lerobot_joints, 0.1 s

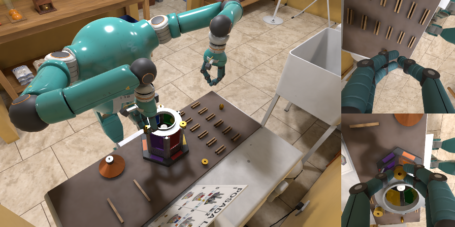R joints 115 60 -68 109 108 -100 -101, 433 -118 188, -2 -3 -100, -100 5 1, 16, tips 0 -16 145, 12 17 147, -12 17 147. L joints 111 81 -64 117 -68 100 -97, 413 226 201, 0 1 -100, -95 -32 0, 0, tips 0 7 145, 12 -7 147, -12 -8 147. Torso joints 428. Base. Camera 847 -362 777, -51 44 -74, 65 76 0
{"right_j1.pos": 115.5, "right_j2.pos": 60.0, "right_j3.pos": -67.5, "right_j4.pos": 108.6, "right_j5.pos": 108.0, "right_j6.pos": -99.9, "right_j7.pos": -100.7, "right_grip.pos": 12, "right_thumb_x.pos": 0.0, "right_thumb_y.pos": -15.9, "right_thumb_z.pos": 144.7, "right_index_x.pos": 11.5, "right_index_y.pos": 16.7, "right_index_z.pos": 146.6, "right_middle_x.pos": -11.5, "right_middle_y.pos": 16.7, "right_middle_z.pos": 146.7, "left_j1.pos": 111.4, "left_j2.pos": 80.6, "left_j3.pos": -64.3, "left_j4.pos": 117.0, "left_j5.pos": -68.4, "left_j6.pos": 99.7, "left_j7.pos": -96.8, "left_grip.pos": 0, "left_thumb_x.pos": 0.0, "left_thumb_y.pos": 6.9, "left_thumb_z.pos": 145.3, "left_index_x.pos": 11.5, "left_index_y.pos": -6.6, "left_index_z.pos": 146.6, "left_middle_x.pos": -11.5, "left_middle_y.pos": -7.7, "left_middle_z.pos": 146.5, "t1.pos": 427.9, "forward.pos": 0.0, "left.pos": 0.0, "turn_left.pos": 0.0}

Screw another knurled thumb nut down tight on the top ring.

{"right_j1.pos": 117.5, "right_j2.pos": 60.9, "right_j3.pos": -70.9, "right_j4.pos": 109.0, "right_j5.pos": 108.6, "right_j6.pos": -97.6, "right_j7.pos": -73.0, "right_grip.pos": 1, "right_thumb_x.pos": 0.0, "right_thumb_y.pos": -4.6, "right_thumb_z.pos": 140.1, "right_index_x.pos": 11.5, "right_index_y.pos": 7.1, "right_index_z.pos": 143.5, "right_middle_x.pos": -11.5, "right_middle_y.pos": 6.5, "right_middle_z.pos": 143.4, "left_j1.pos": 111.2, "left_j2.pos": 80.5, "left_j3.pos": -64.4, "left_j4.pos": 116.9, "left_j5.pos": -68.6, "left_j6.pos": 99.5, "left_j7.pos": -96.9, "left_grip.pos": 0, "left_thumb_x.pos": 0.0, "left_thumb_y.pos": 4.9, "left_thumb_z.pos": 144.3, "left_index_x.pos": 11.5, "left_index_y.pos": -4.6, "left_index_z.pos": 145.6, "left_middle_x.pos": -11.5, "left_middle_y.pos": -5.7, "left_middle_z.pos": 145.5, "t1.pos": 429.1, "forward.pos": -0.1, "left.pos": 0.0, "turn_left.pos": 0.0}
